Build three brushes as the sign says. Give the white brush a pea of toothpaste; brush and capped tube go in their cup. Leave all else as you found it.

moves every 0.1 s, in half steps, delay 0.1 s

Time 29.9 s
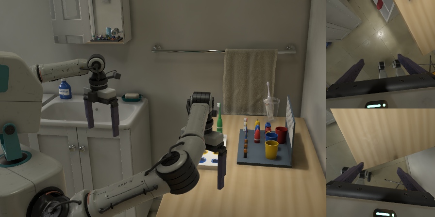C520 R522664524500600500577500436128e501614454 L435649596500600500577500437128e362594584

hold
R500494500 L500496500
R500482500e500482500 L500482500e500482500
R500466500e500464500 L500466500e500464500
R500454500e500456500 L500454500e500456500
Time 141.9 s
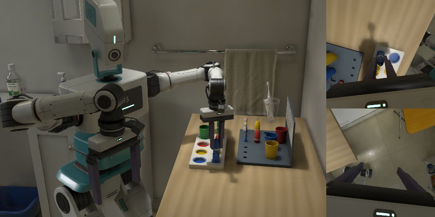C520 R461643479500600500432500426128e392593504 L547681617500600500402500479026e551620692

hold
hold
hold
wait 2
L500500500500456500500e498490501
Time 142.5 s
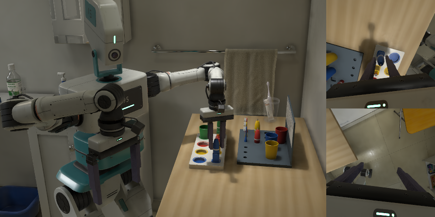C520 R461643479500600500432500426128e392593504 L547681617500600500402500479037e551620692

L500500500500412500500
L500500500500398500500
L500500500500396500500
L500500500500396500500
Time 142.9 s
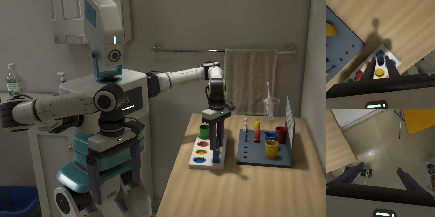C520 R460642479500600500432500426128e392594505 L547681617500600500433500426037e551619692

L500500500500398500500
L500500500500398500500e500496503
L500500500500396500500
L500500500500396500500
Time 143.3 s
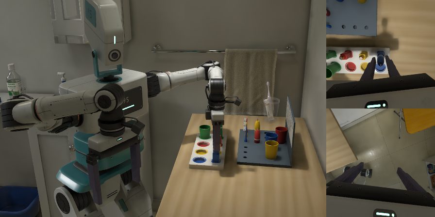C520 R461642479500600500432500426128e392593504 L547681617500600500506500400037e551619692

L500500500500396500500
L500500500498396501500e498496501
L500500500498396501500
L500500500500396500500
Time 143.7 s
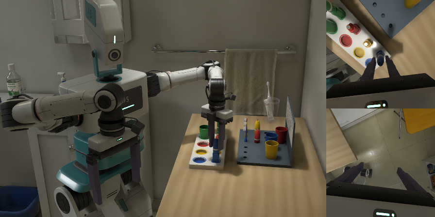C520 R461642479500600500432500426128e392593504 L547681617500600500575500434037e551618692

L500500500500398500500
L500500500500398500500e498494501
L500500500500396500500
L499500498500396500500
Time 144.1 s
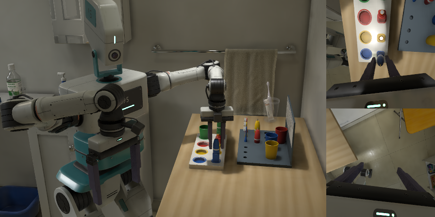C520 R460643479500600500432500426128e392593504 L547682617500600500600500507037e551618692

L500500500500396500500
L500500500500396500500e498492501
L500500500500398500500
L500500500500398500500
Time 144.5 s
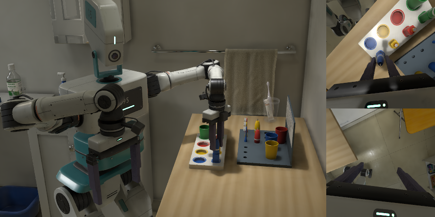C520 R460643479500600500432500426128e392594504 L547681617500600500564500577037e551617692

L500500500500396500500
L500500500500396500500
L498500501500396500500
L498500501500396500500e500496500
